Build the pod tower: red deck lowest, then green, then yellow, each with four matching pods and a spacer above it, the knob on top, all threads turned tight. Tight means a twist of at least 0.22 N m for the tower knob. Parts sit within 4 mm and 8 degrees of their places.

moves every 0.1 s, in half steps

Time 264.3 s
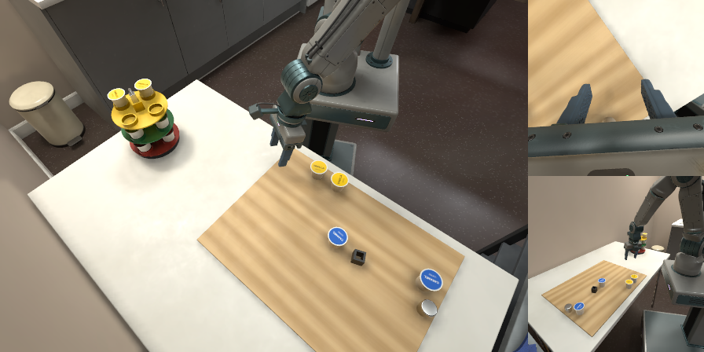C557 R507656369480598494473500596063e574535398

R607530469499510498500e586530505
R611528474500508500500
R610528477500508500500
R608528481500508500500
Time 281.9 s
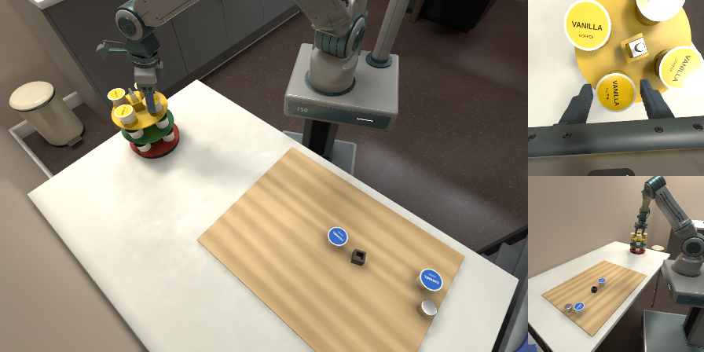C557 R416639408479598494477501597060e507546396

R527452489
R556458478500502500500
R579482458500506503500
R590508444498510507497e589472488
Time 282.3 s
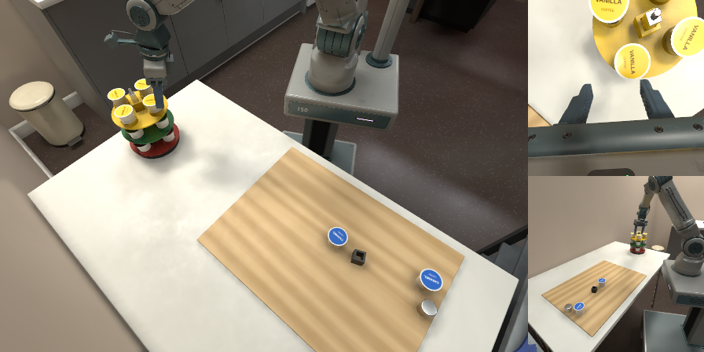C557 R427633402478597494479501598060e518539397

R593524434499510508500
R595524433499510508500
R592522433499510508500
R591524431499512508500
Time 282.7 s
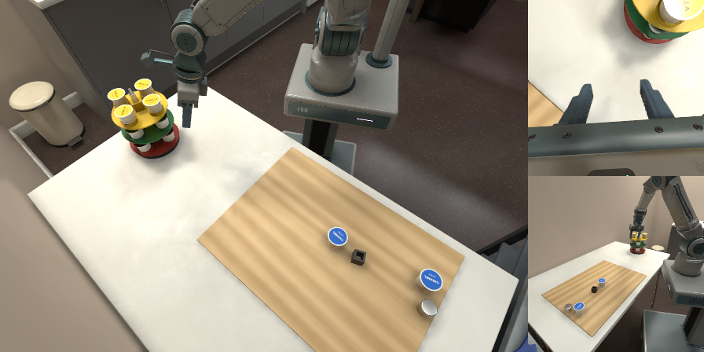C557 R444637390472596495486501599060e536535395

R591524431499512508500e591508471
R591524431499512508497
R591524431500510510500
R591524431500510510500
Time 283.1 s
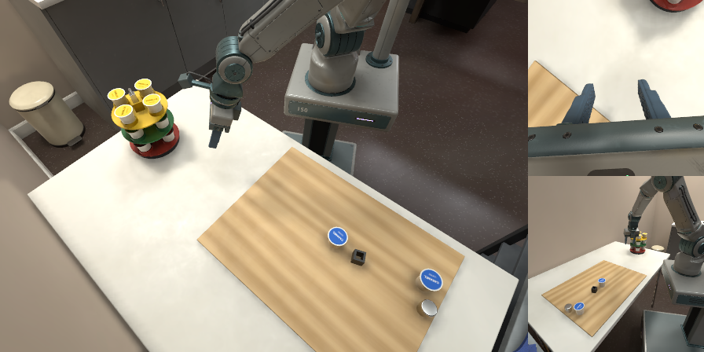C557 R465643374465593498495500600055e555538389

R591524431500510510500
R591524431499512508500
R591524431499512508500e614564471
R591524431502512509497
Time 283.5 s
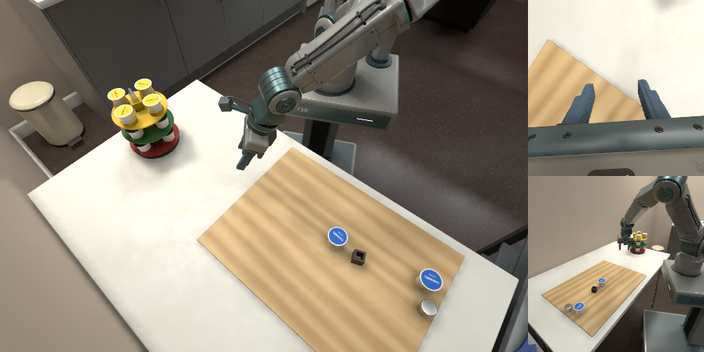C557 R483647360458591501504501600055e577548383

R591524431502510509500
R592524433502510509500
R590524434499510508500
R592524433500512510500
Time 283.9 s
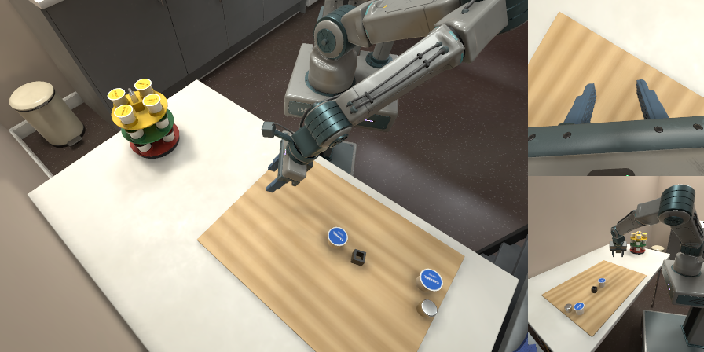C557 R501652346453588505511500599052e599564381

R589524432502512509500
R589524432502512509500e568588504
R589524432500510507497e558584506
R592524433502510509500e546580505
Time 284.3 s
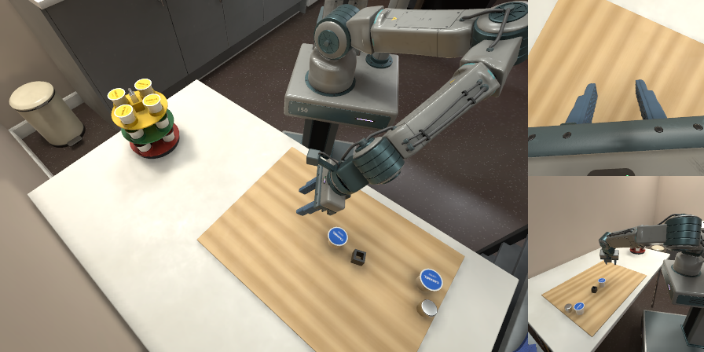C557 R517656334448585509518500598049e614582382

R592524433502512509500e534572502
R591524431502512509500e523566497
R589524432502510509500e512562493
R590524434502510509500e505562486
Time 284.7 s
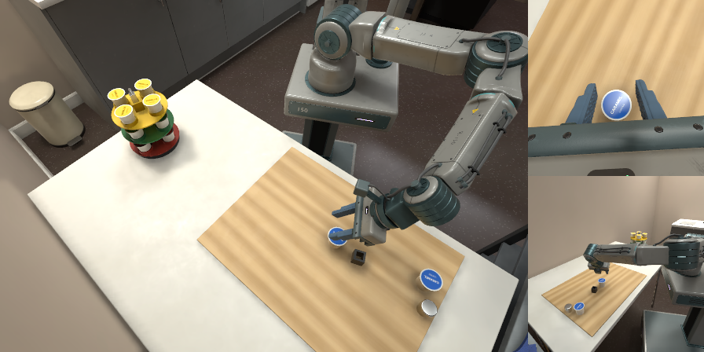C557 R536661319444581515526500597049e619596382

R589522435502512509497e495560481
R584522436503512508500
R569520448502508506500
R549512463501504504500
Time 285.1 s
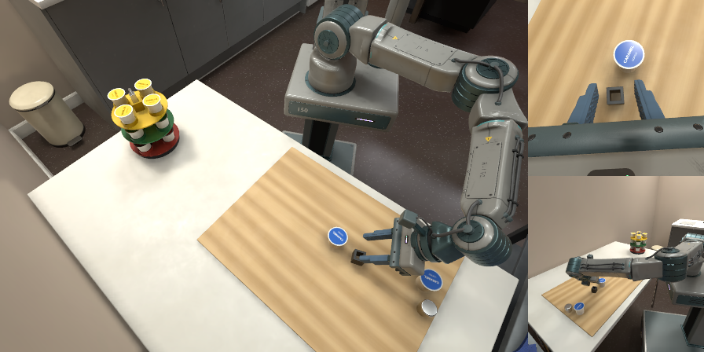C557 R554665306440577521533500594046e617607377

R525504483500502500500
R508502494
hold
hold
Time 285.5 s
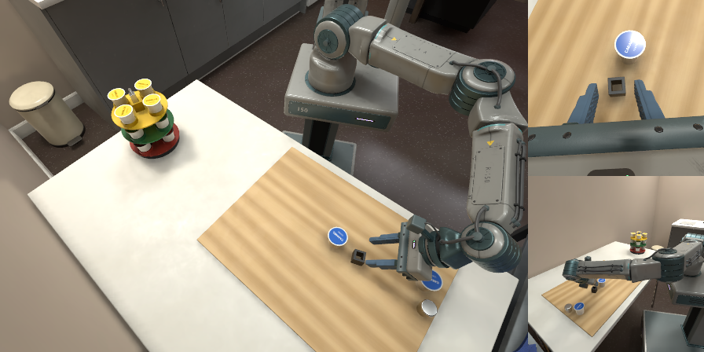C557 R556666304441577522534500594046e615608376

R491514502
R485530504
R482548506
R485554506
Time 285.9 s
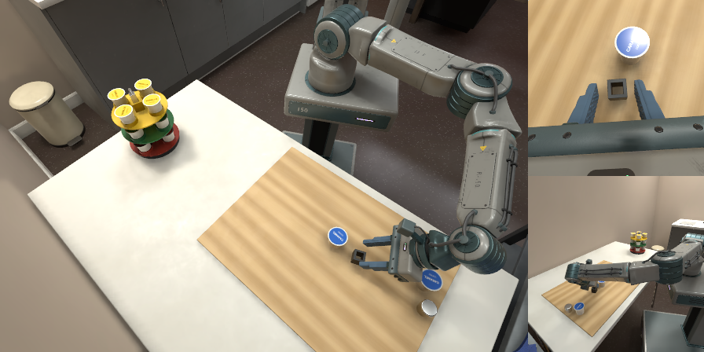C557 R554673305441577522534500594046e615610375

R488548504
R496536501
R500522500e502518499
hold
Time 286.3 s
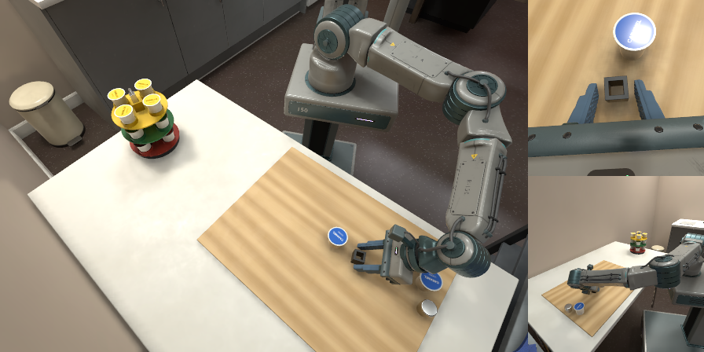C557 R553679305441577522534500594046e615615375

hold
hold
R500500500500500500460
R500502500500500500460
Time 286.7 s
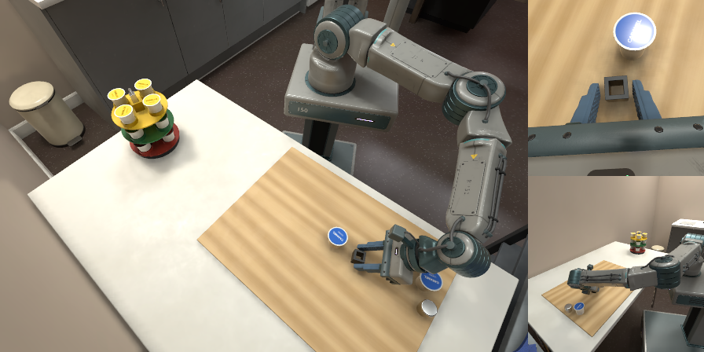C557 R553679305440577522534500594028e615615375

R498502501500500500460
hold
hold
R500502500
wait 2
R500482500
R498460501
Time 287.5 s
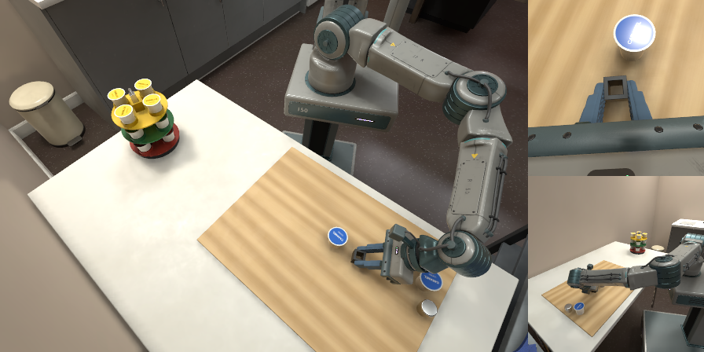C557 R553679305440577522534500594027e615615375

R490428507
R478412514500496500500
R455416529500490500500e518444524
R431432545500486500500e522454529
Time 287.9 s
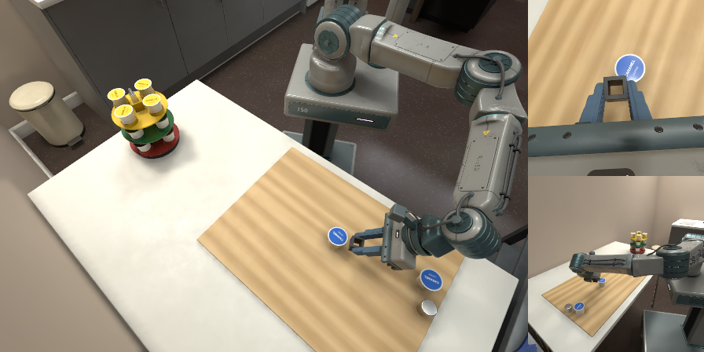C557 R546662310440578519530500596027e617604378

R418450554502484499500e518456527
R413458558502482499500e510448523
R410464560503482500500
R410468560500482500500
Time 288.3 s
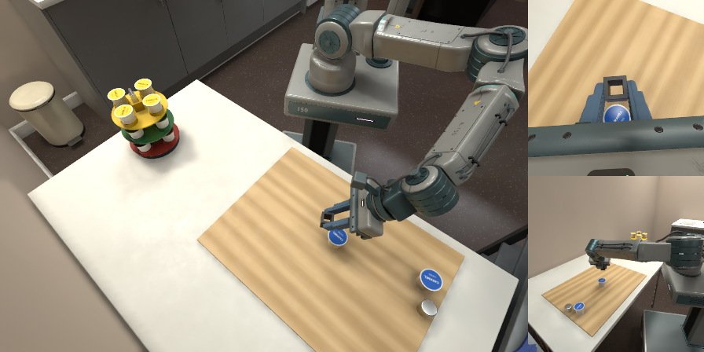C557 R529653322439578512518499598027e619594383

R410472560500482500500
R410472560502482499500
R410470560502482499500
R410470560502482499500e464430502
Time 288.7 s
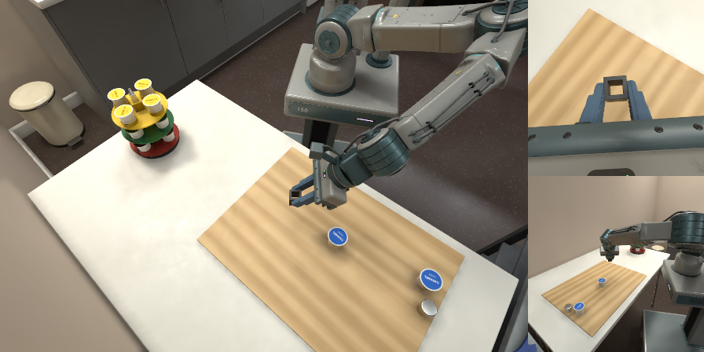C557 R511648334439579504505498600027e615580384

R410470560502482499500
R410472560503482500500
R410470560503482500500
R410470560500482500500
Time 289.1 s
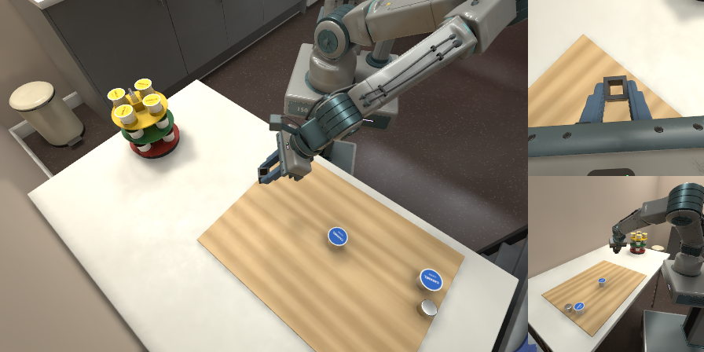C557 R493642347439579498492497600027e603563385

R410470560500482500500
R410472560502482499500
R410472560502482499500
R410470560502482499500
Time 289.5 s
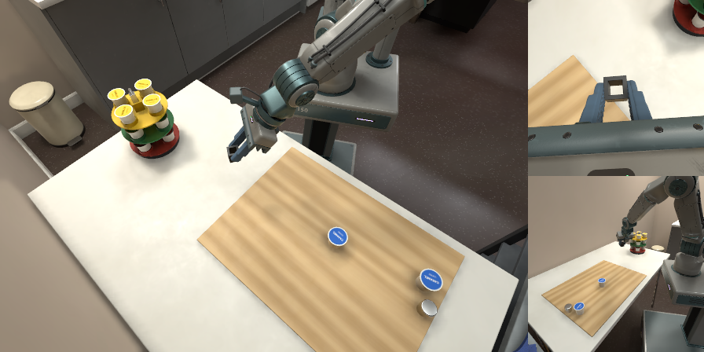C557 R477637358440579491480496598027e582543390

R412470562502482499500
R412470559502482499500
R412472559502482499500
R410472560502482499500
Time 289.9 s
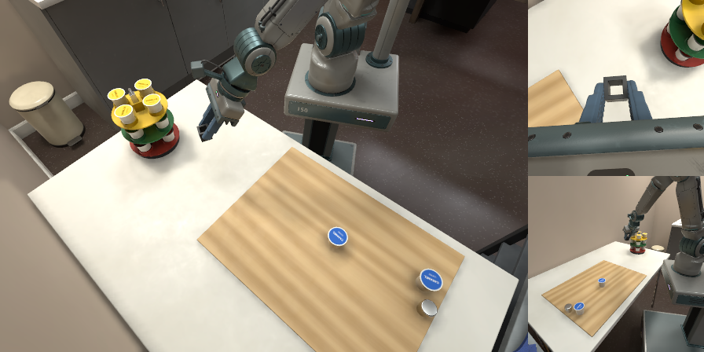C557 R457631372443580483466495594027e557529404

R414474558501484502500
R416476558501484502500e417480566
R418480557500486500500e429490552
R416480558500488500500e436496541
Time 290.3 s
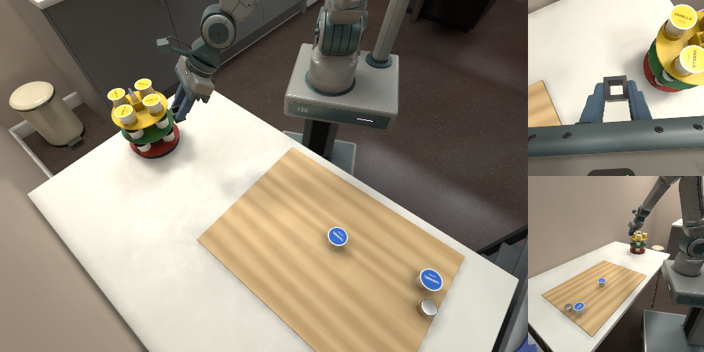C557 R440626383445580477456495590027e540524417

R416484558502490499500e439502529
R415486560503492500500e439506522
R410490563501494502500e435510514
R408492567500494500500e433516508
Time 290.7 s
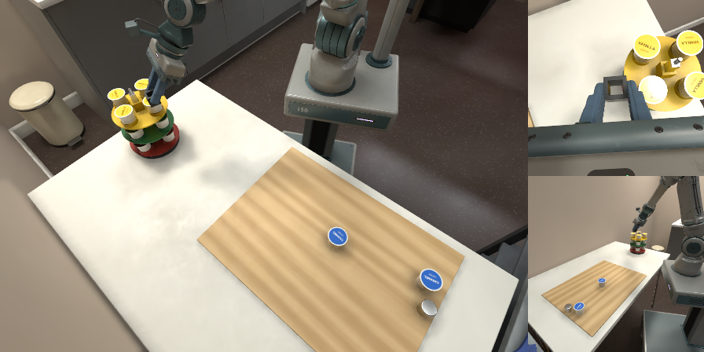C557 R422623396445580475451494587027e527525421

R408496567
R410498566500498500500
R421500555
R440500543
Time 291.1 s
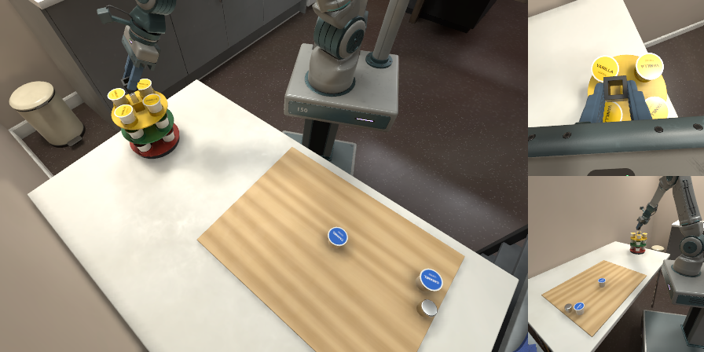C557 R405623408446580474450494586027e513530422

R463500528
hold
R497500502
hold
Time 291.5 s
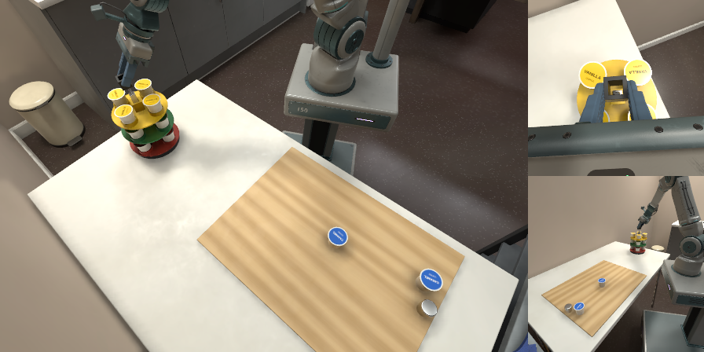C557 R402623410446580474450494586027e510532422

hold
R502518499
R503536500
R501540502503500500500
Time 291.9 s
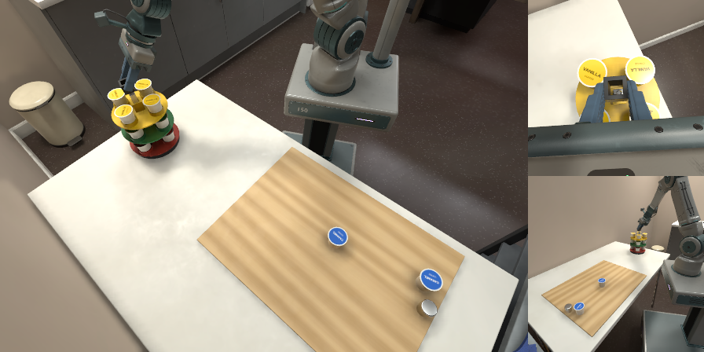C557 R402626410446580475450494586027e508533422

R500526503
R501514504
R503510508497500500500
R502512506490500503500
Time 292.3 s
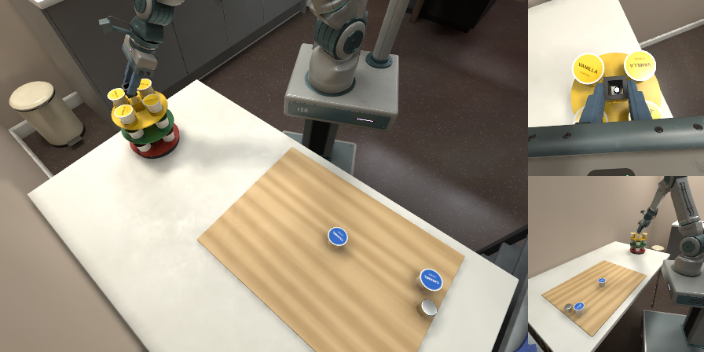C557 R402631411446580475450493586027e506533423

R501512502484500505500
R500508500487500502500
R500502500
hold
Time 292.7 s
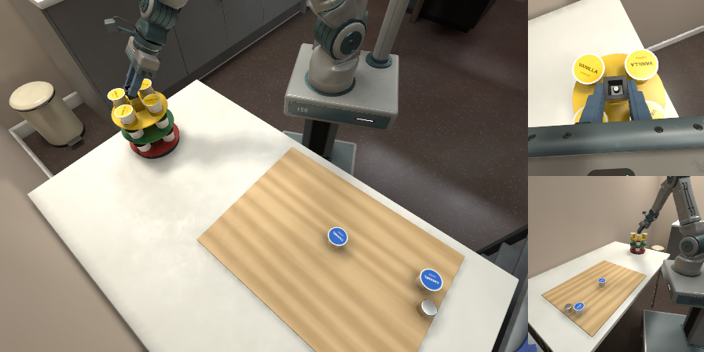C557 R403632411444577469450499587027e504533428

hold
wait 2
R500510500
R500520500
R500524500
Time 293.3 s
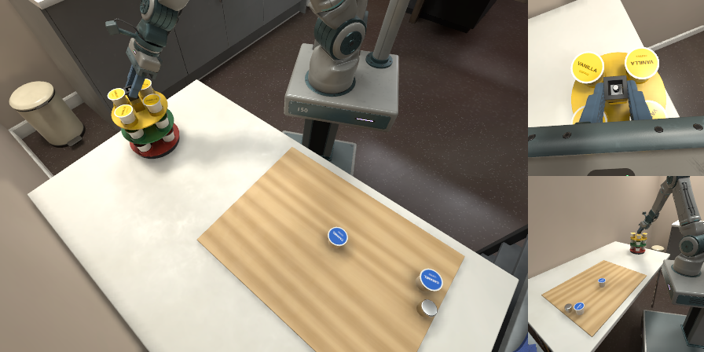C557 R403634411444577469450499587027e503534428

R500518500
R500510500
hold
hold
